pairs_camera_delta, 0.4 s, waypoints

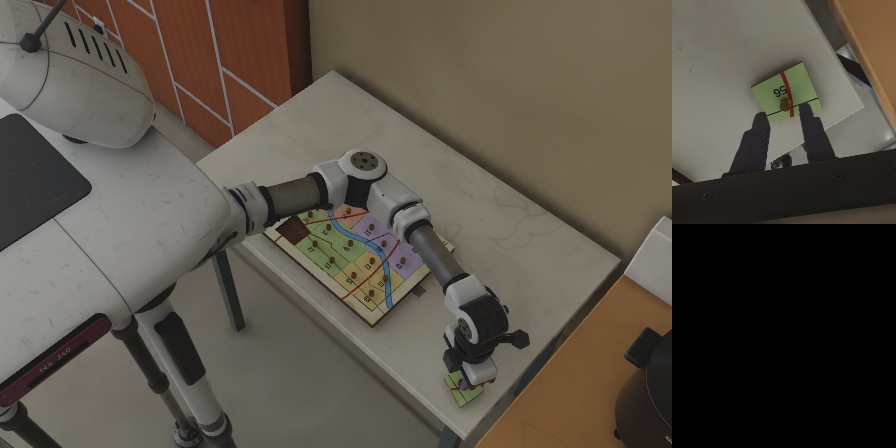R 237 286 1241, 0 59 81, 35 76 -55, 30. Base. Camera 1223, -1 -59 -81

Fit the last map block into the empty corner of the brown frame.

position x=+2 y=+15 z=+20 rotation rx=+0.0 ry=+0.2 rz=-0.5 | base forward=+0 left=+0 turn_left=+0.0
